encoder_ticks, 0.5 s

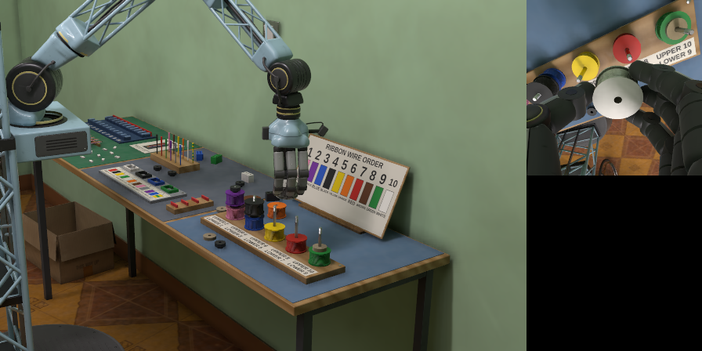R joints 24 44 -32 94 29 50 43, 565 -510 191, 0 0 -100, -34 -94 0, 49, tips 0 -33 176, 30 24 177, 0 39 179, -30 24 176. Torso joints 524. Base. Camera -384 -2140 821, 45 84 -31, 88 -47 1
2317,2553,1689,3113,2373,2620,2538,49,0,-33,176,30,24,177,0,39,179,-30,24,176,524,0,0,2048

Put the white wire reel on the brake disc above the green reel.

2418,2651,1693,2941,2388,2689,2498,34,0,-23,173,30,23,177,0,22,175,-30,24,176,523,0,0,2048
